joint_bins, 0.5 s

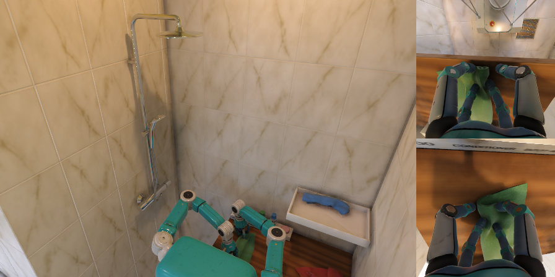R joints 94 14 -73 66 -94 98 25, 492 4 25, 0 -16 -99, -70 -70 11, 47, tips 0 -32 123, 33 0 124, 0 28 127, -8 0 123. L joints 95 32 -79 122 -93 74 -116, 306 -2 24, 1 -17 -98, -70 71 -13, 46, tips 0 32 123, 32 0 124, 0 -27 128, -8 0 124. Torso joints 330. Base. Camera -615 -357 1357, 77 42 -49, 47 -88 0

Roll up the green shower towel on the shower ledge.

130 129 131 129 129 128 129 59 128 128 128 128 128 128 128 127 128 128 128 128 131 130 130 130 133 131 127 59 128 128 128 128 128 128 128 129 127 128 128 128 128 128 128 128
